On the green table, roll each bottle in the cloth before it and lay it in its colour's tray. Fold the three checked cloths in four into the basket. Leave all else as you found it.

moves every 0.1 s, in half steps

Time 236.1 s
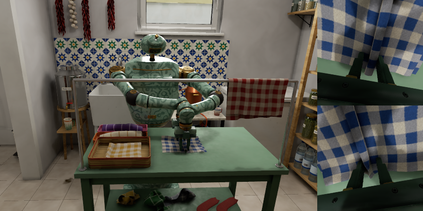C517 R536645551501600500400501495022e464586564 L536646519500600499600500505023e587587571

hold
hold
hold
R498508500500500502494 L502506500502500500494
hold
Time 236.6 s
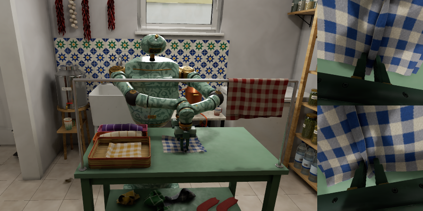C517 R536645551500600500400500495017e464586564 L536646519500600499600500505017e587587571

hold
hold
R500508500500500500494 L502504500500500498494
hold
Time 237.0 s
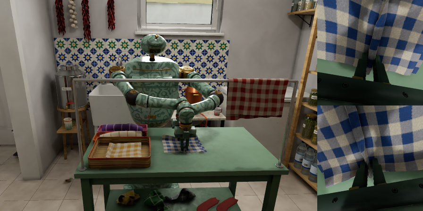C517 R536645550500600500400500495013e464586564 L536646519500600499600500505014e587587571

hold
hold
R500508500502500500496 L502506500502500500495
hold
R498508500500500500497 L502504500500500500504
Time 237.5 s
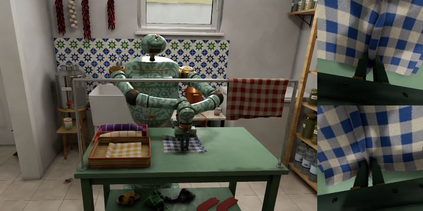C517 R536645550500600500400500495009e464586564 L536646519500600500600500505014e587587571

hold
R498508500500502500497
hold
hold
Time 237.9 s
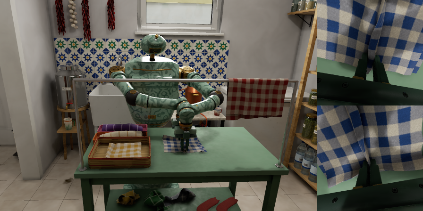C517 R536645551501600500400501495003e464586564 L536646519500600500600500505013e588587571

R498508500500500502504
hold
hold
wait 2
R498506500502500500490 L500504500500500500490
